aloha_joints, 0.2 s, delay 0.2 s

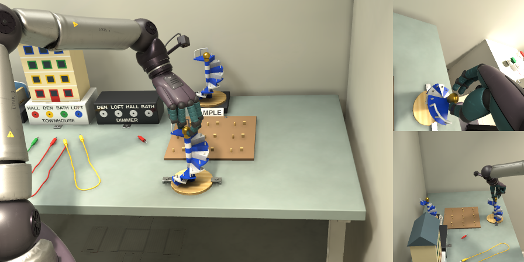R joints -56 37 -45 83 -11 77 104, 529 113 963, -1 1 -100, 8 -100 -1, 24, tips 15 27 124, 24 66 125, 7 66 125, -10 41 65, -22 40 59. Torso joints 589. Base. Camera -50 -759 1549, 50 71 -50, 79 -61 -8
[-0.981, 0.643, -0.791, 1.448, -0.185, 1.349, 1.810, 0.25, 0.015, 0.027, 0.124, 0.024, 0.066, 0.125, 0.007, 0.066, 0.125, -0.010, 0.041, 0.065, -0.022, 0.040, 0.059, 0.589, 0.000, 0.000, 0.000]

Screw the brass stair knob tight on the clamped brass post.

[-0.990, 0.345, -0.695, 1.797, -0.449, 0.742, 1.239, 0.26, 0.015, 0.027, 0.124, 0.024, 0.066, 0.125, 0.007, 0.066, 0.125, -0.010, 0.040, 0.066, -0.021, 0.040, 0.059, 0.589, 0.000, 0.000, 0.000]
